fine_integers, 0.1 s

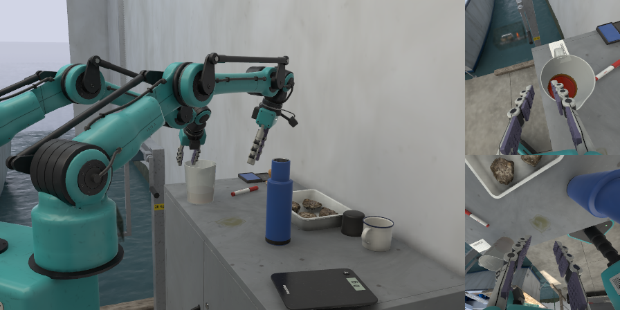R 763 -254 235, -4 28 -96, -99 -13 1, 50. L 851 40 169, 46 42 -78, 67 -74 0, 38. Camera -605 -776 590, 89 39 -23, 40 -91 2
76273,-25449,23452,-22019,19412,3293,4970,85078,3987,16874,-25713,-9899,-8998,3794

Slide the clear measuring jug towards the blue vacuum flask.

76267,-25449,23456,-22022,19411,3301,4970,86709,5364,14232,-25729,-9878,-9020,3796
